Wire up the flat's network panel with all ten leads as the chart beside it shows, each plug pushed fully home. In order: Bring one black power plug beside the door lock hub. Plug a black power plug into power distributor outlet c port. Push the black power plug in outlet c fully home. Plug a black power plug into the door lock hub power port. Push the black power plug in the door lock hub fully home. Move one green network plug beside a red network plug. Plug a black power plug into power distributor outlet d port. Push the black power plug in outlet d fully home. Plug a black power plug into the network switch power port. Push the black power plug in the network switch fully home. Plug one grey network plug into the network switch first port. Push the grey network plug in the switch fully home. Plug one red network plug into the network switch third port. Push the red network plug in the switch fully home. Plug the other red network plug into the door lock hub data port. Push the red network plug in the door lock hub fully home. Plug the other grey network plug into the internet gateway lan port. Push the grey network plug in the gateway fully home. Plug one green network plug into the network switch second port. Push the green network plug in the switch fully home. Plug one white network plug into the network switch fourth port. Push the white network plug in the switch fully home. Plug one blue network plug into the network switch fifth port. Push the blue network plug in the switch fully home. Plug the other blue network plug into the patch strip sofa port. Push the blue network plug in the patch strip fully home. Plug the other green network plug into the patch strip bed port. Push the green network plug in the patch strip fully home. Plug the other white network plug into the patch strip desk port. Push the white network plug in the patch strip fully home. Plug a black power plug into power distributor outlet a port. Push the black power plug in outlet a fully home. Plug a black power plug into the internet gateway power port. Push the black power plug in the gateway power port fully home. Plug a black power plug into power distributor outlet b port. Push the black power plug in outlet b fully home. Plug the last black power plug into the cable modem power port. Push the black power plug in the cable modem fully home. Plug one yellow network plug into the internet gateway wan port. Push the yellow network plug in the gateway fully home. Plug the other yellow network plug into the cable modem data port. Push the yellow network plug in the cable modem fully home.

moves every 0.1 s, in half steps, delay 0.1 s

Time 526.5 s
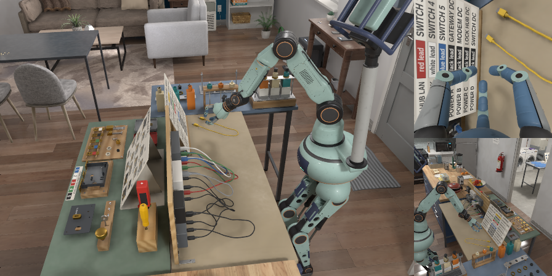C535 R495751663438568539558573463027t500479646i518511646m482511647e579636622

R453554583502508500500
R463546563
R473540542500502502500
R479536527
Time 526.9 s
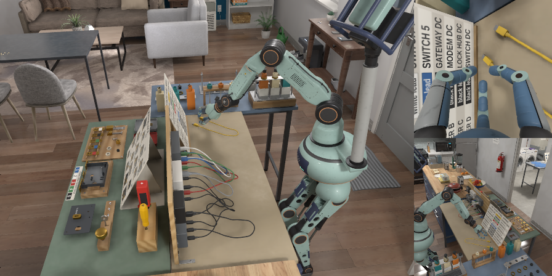C535 R487760677440568541557573461027t500479646i518511646m482511647e571645629

R485530518
R490518509
hold
R500500500
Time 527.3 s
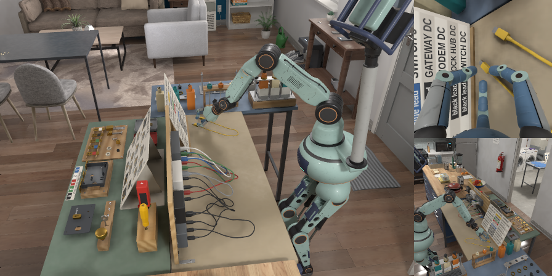C535 R485766680440568541556573461027t500479646i518511646m482511647e567652632

hold
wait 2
R496506501
R489512504
R485518507
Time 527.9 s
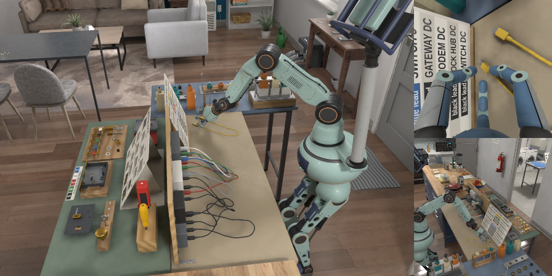C535 R484766680440568541556573461027t500479646i518511646m482511647e567652633

R484520509
R488520508
R491518507
R493514503
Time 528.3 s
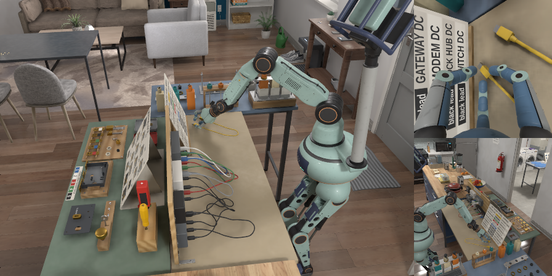C535 R481770682440568541556573461027t500479646i518511646m482511647e564657634

R498508502
R500506500
hold
Rt500504501i497499501m504499501
